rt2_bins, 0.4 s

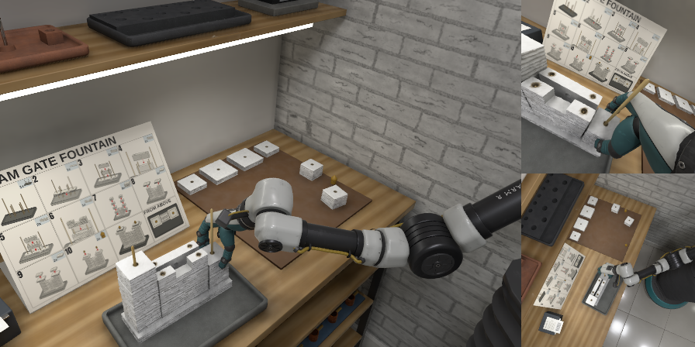R 649 -325 902, 19 15 -97, 63 -78 1, 49, tips 16 14 125, 23 77 126, 6 77 125, -10 43 56, -22 42 51. Base. Camera 631 341 1575, -9 -82 -56, -100 7 6

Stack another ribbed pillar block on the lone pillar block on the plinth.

0 128 128 128 128 128 128 78 127 103 131 129 146 129 129 146 130 128 127 130 128 127 129 128 128 128
